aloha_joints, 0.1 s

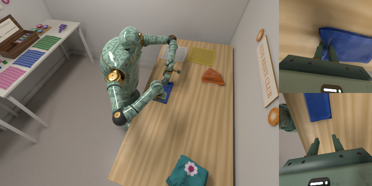R joints 103 63 -77 125 -111 106 119, 428 -217 955, 1 24 -97, 100 1 1, 43. L joints 93 34 -93 118 108 -93 109, 427 79 816, -1 -15 -99, -5 -99 15, 19. Torso joints 219. Base. Camera 588 -836 1894, -27 54 -80, 93 34 -8
[1.631, 0.598, -1.625, 2.064, 1.879, -1.622, 1.909, 0.17, 1.803, 1.094, -1.347, 2.184, -1.930, 1.853, 2.084, 0.39, 0.219, 0.000, 0.000, 0.000]

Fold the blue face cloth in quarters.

[1.627, 0.588, -1.628, 2.059, 1.872, -1.620, 1.914, 0.09, 1.803, 1.094, -1.347, 2.183, -1.930, 1.853, 2.083, 0.39, 0.219, 0.000, 0.000, 0.000]
